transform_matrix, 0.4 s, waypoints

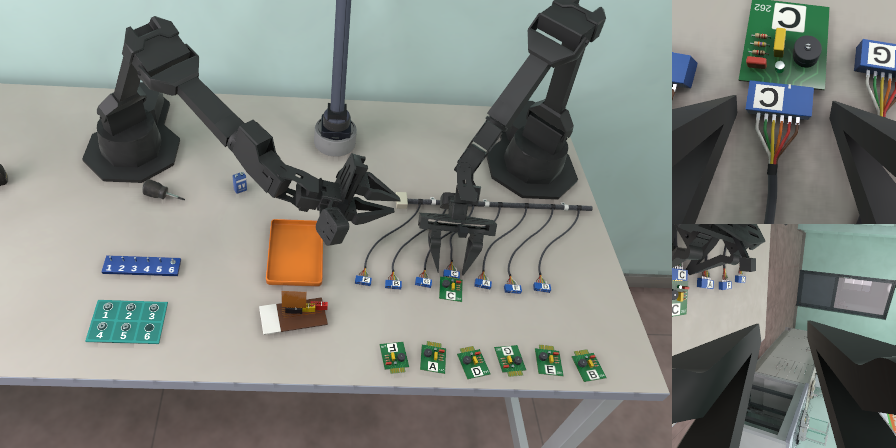R 388 87 206, -6 95 -30, -14 29 95, 24. L 374 234 12, 59 -5 -81, -9 -100 0, 48. Camera 1088 -57 967, -65 5 -76, 0 100 6
right matrix: -0.988 -0.143 -0.060 0.388 -0.099 0.288 0.952 0.087 -0.119 0.947 -0.299 0.206; gripper: 0.024
left matrix: 0.804 -0.088 0.588 0.374 -0.072 -0.996 -0.050 0.234 0.590 -0.002 -0.807 0.012; gripper: 0.048

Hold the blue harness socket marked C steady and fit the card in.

right matrix: -0.988 -0.143 -0.059 0.388 -0.099 0.287 0.953 0.087 -0.120 0.947 -0.298 0.206
left matrix: 0.769 -0.070 0.635 0.360 -0.053 -0.998 -0.045 0.236 0.637 0.001 -0.771 0.077
